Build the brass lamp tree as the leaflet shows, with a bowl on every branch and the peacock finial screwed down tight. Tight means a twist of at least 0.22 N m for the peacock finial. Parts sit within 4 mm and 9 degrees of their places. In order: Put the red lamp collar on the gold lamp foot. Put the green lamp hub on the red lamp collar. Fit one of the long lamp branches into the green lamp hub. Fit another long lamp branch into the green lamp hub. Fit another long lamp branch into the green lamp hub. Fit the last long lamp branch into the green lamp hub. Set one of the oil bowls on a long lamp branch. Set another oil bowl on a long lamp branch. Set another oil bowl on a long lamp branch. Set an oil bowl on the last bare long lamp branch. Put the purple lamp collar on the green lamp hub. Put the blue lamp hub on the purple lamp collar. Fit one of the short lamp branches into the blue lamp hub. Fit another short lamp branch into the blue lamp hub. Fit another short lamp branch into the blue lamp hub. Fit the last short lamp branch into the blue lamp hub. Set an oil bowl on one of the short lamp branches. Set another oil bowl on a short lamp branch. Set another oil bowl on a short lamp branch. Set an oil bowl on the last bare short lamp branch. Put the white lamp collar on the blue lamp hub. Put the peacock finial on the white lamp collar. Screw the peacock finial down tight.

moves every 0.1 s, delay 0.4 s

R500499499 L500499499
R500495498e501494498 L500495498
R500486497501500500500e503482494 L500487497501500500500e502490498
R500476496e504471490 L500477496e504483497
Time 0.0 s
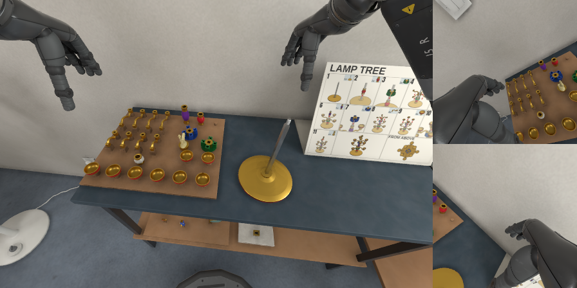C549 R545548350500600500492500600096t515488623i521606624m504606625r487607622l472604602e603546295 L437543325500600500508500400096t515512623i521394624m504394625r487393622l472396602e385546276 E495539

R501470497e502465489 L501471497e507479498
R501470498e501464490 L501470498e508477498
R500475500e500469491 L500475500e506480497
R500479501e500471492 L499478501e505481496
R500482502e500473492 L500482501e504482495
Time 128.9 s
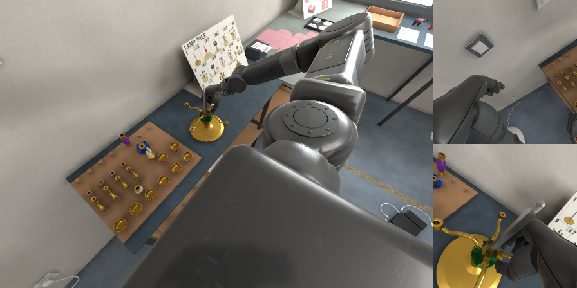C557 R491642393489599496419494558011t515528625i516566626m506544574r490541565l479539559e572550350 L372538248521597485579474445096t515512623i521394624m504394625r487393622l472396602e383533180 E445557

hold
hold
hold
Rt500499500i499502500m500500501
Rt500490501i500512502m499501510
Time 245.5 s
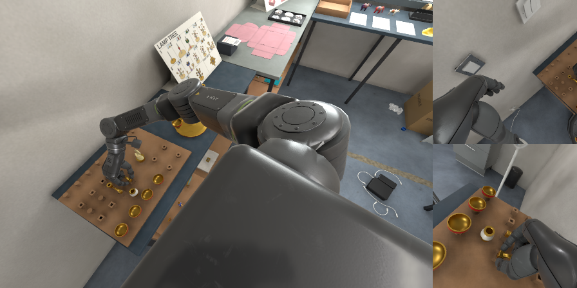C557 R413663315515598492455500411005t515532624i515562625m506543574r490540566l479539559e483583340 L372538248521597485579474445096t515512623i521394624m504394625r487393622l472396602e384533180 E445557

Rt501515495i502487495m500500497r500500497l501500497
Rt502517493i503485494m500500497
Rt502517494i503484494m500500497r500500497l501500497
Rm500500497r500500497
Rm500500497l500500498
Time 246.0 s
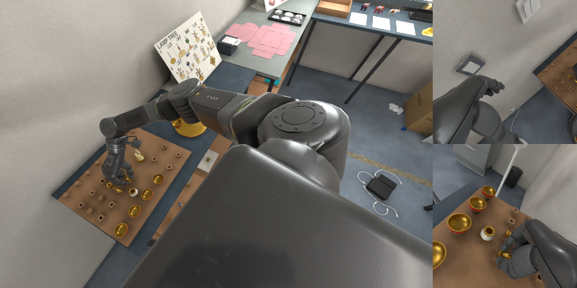C557 R413663315515599492455500411001t515535624i516558624m506544573r490540565l479539559e483583340 L372538248521597485579474445096t515512623i521394624m504394625r487393622l472396602e384533180 E445557

Rm500500497r500500497l500500498
hold
R502493499m500500497r500501497l500501498
R502487499
R501482500m500500497
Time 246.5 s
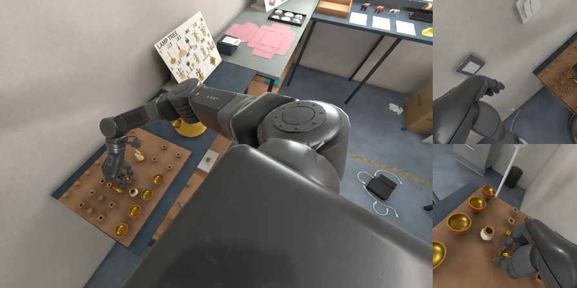C557 R413663315515599492455500411000t515536624i517557624m506544568r490540560l479539554e483583340 L372538248521597485579474445096t515512623i521394624m504394625r487393622l472396602e384533180 E445557

R501480500m500501498r500501499l500501499e501488508
R501479500e502486508
R501479500
R501485500t503517494r499501499l500501499
hold
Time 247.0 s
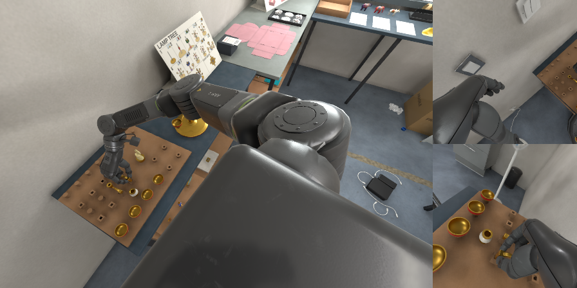C557 R413659315515599492455500411000t515536623i517558624m507544564r490541557l478540552e484581342 L372538248521597485579474445096t515512623i521394624m504394625r487393622l472396602e384533180 E445557

hold
hold
hold
hold
R501499499
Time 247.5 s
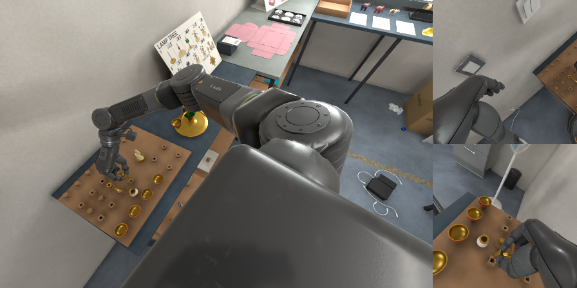C557 R413652315515599492455500411000t516536624i517558624m506545563r490542556l478542551e485576345 L372538248521597485579474445096t515512623i521394624m504394625r487393622l472396602e384533180 E445557

hold
R501499499
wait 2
R502492501
R504485504500502500500
R510480512503509499500
R517481519505518497500
R523480525507528495500e535473527
R526480528508535494500t504516494r500501500e537466526
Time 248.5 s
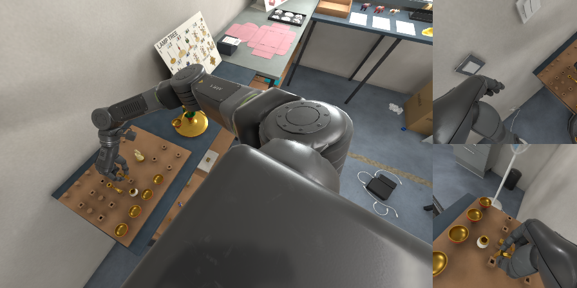C557 R413651315515598492455500411000t516536624i517558624m506545563r490542556l478542551e485576345 L372538248521597485579474445096t515512623i521394624m504394625r487393622l472396602e384533180 E445557

R526480529508540492500e535462522
R524481529507544490500e530463516
R522482527505545489500e525466511
R521482526503546489500e523469508
R521483525501547490500
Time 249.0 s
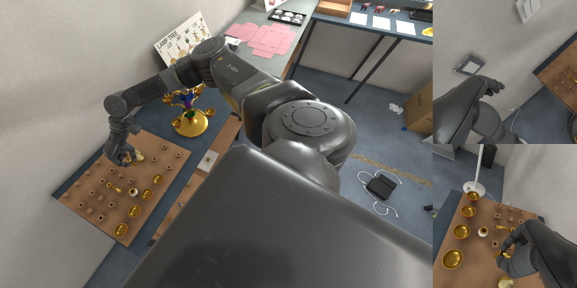C557 R422642326520598496424513437000t516536624i517558624m506545563r490543556l478542551e498565356 L372538248521597485579474445096t515512623i521394624m504394625r487393622l472396602e384533180 E445557

R521483526501548491500
R522484525500548493500
R522484525499549495500e525488503
R522484524499549497500e525488502
R522484523500549498500e522490501
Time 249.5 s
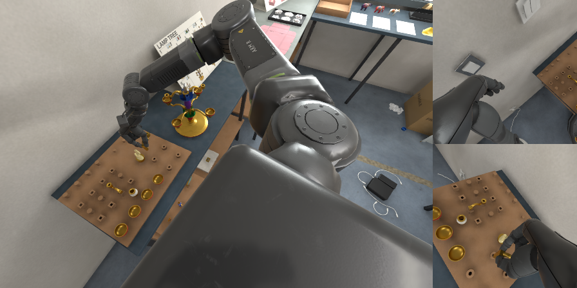C557 R433633339529594481405531508000t517536624i517558624m506545563r490543556l478542551e512549362 L372538248521597485579474445096t515512623i521394624m504394625r487393622l472396602e384533180 E445557

R523485522502549499500e520492500
R523484521503549499500
R523484521505549500500
R522482521506550499500
R522483521508550498500
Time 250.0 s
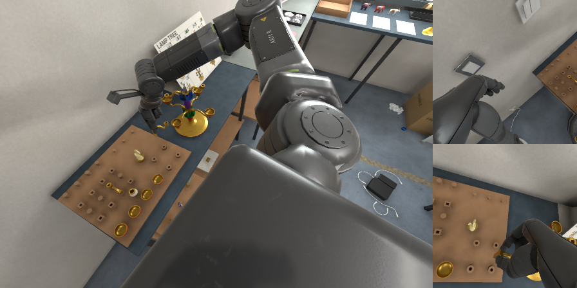C557 R443626351510592463444536574000t517536624i517558624m506545563r490543556l478542551e524543363 L372538248521597485579474445096t515512623i521394624m504394625r487393622l472396602e384533180 E445557

R522482521509549497500e493492500
R523482521510549494500e486492500
R523481523510549492500e479491499
R523482524509547490500e480495499
R524480526508545490500e480493498
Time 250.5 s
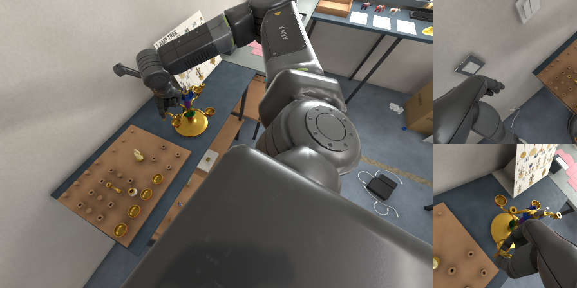C557 R453618362483596476519527594000t517536624i517558624m506545563r490543556l478542551e531540363 L372537248521597485579474445096t515512623i521394624m504394625r487393622l472396602e383532180 E445557

R523481526505539490500
R521486526503532491500
R514497525502521494500
R508508524501511496500
R503514518
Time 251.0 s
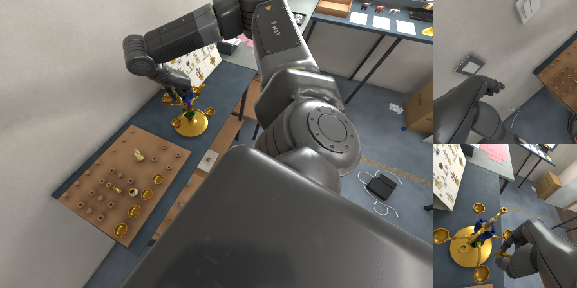C557 R465609376488599504584508554000t517536624i517558624m506545563r490543556l478542551e524537363 L372537248521597485579474445096t515512623i521394624m504394625r487393622l472396602e384533180 E445557

R500512511
R499507504
hold
hold
hold
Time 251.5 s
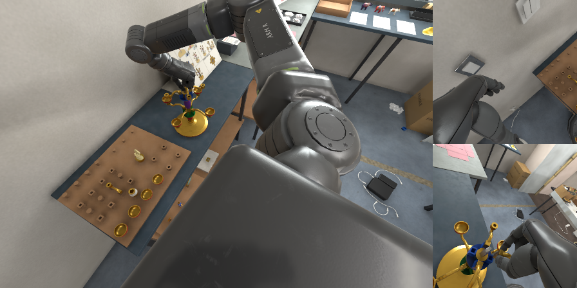C557 R470611387498600508595500530000t517536624i517558624m506545563r490543556l478542551e519538362 L372537248521597485579474445096t515512623i521394624m504394625r487393622l472396602e384533180 E445557

hold
R500500498499496499500
R500502498498493498500
R501504498498493498500
R501504498
R501505499
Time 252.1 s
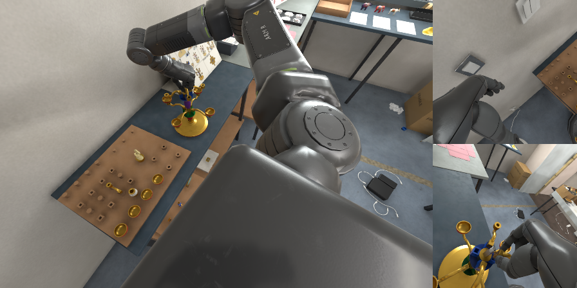C557 R470613388498600508595500530000t517536624i517558624m506545563r490543556l478542551e518539362 L372537248521597485579474445096t515512623i521394624m504394625r487393622l472396602e384533180 E445557

R500504499
R500502499
hold
hold
hold
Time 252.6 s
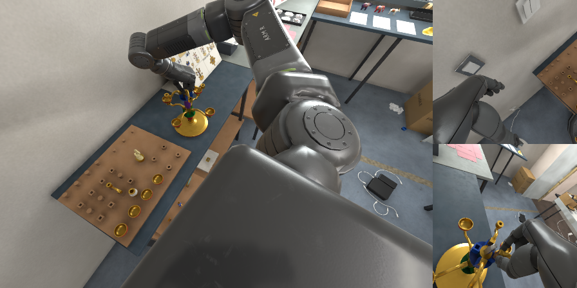C557 R470615388500600506593498538000t517536624i517558624m506545563r490543556l478542551e518540362 L372537248521597485579474445096t515512623i521394624m504394625r487393622l472396602e384533180 E445557

hold
R501501499
R501504499
R501506499
R500506499t501512496i501488496
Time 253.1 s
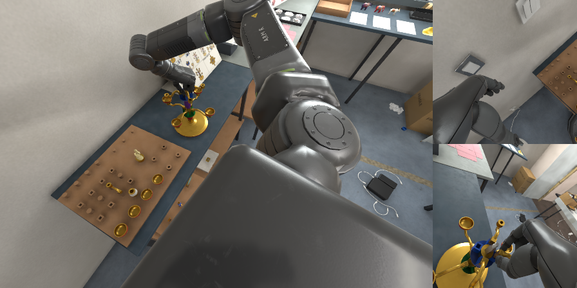C557 R470616388500600506593498537000t517536624i517558624m506545563r490543556l478542551e518541362 L372537248521597485579474445096t515512623i521394624m504394625r487393622l472396602e384533180 E445557

Rt500504499i500496499
Rt500499500i500501500
Ri500501500
R501499499t500499500i500502500
Rt500498500i500502500
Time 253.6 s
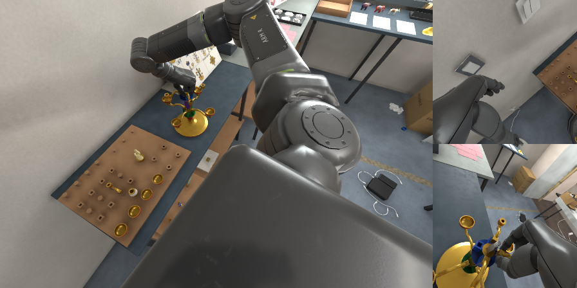C557 R470618388500600506593498537000t517536624i517558625m506545563r490543556l478542551e517542362 L372537248521597485579474445096t515512623i521394624m504394625r487393622l472396602e384533180 E445557

Rt500497500i500502500
Rt501498500
Rt500497500i499501500m500499504r500499504l501498503
Rt499497500i499502500m500499507l500499503
Ri499502500m500499507r500498506l501498506
